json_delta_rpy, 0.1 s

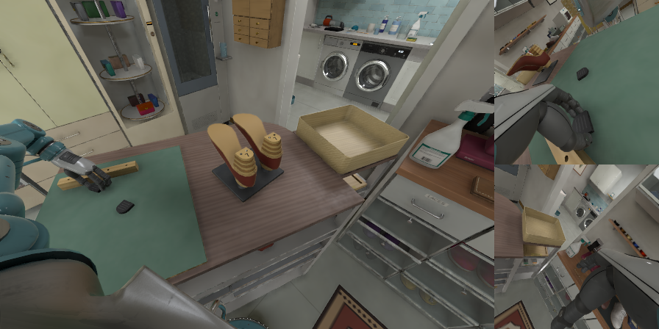R 420 -380 403, 0 0 -100, 100 0 0, 96, tips 15 -12 123, 21 106 124, 4 106 125. L 250 677 25, 0 0 -100, -38 92 -1, 40, tips 15 -17 124, 24 -71 126, 7 -74 125. Base. Head 27 45. Camera 133 36 510, 64 32 -70, 45 -89 0

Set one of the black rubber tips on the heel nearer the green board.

{"left": {"position": {"x": 0.6, "y": -0.1, "z": 5.0}, "grip": 0.26, "thumb": {"thumb_x": 0.4, "thumb_y": -4.0, "thumb_z": -0.9}, "index": {"index_x": 0.3, "index_y": -1.1, "index_z": -0.1}, "middle": {"middle_x": 0.0, "middle_y": 2.1, "middle_z": -0.9}}}
